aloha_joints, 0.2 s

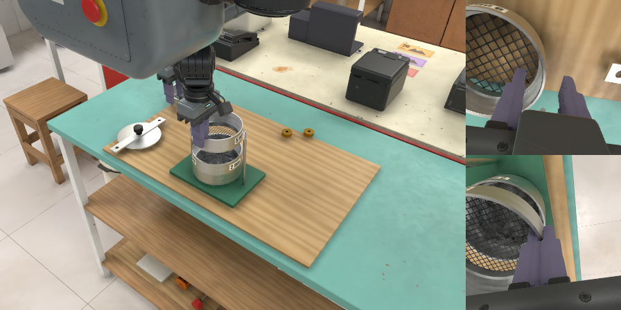R joints 81 -8 -124 121 -65 -24 126, 168 2 170, 0 0 -100, -100 -1 0, 4. L joints 71 47 -119 93 -47 -15 43, 394 306 62, 0 0 -100, -100 -1 0, 39. Torso joints 646. Base. Camera -421 -533 791, 61 46 -64, 61 -80 1
[1.233, 0.828, -2.081, 1.621, -0.813, -0.259, 0.759, 0.42, 1.420, -0.148, -2.170, 2.118, -1.138, -0.415, 2.208, 0.04, 0.646, 0.000, 0.000, 0.000]

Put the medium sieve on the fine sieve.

[1.214, 0.794, -2.110, 1.573, -0.767, -0.249, 0.753, 0.42, 1.336, -0.131, -2.206, 2.050, -1.128, -0.484, 2.138, 0.00, 0.647, 0.000, 0.000, 0.000]
